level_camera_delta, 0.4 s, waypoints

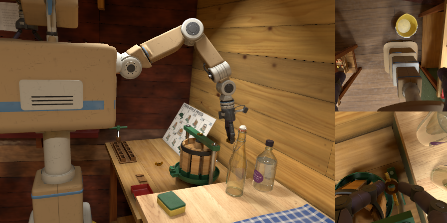R 303 401 1105, 21 98 0, 2 0 -100, 16, tips 0 -16 146, 0 16 146. L -659 84 1305, 0 100 0, 94 0 33, 126, tips 0 75 146, 0 -74 147. Base. Camera 1476, 2 25 97, 100 -6 0

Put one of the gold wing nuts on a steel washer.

R429463474500416501485t500505499i500492497 L501500500500500500500 B500500500
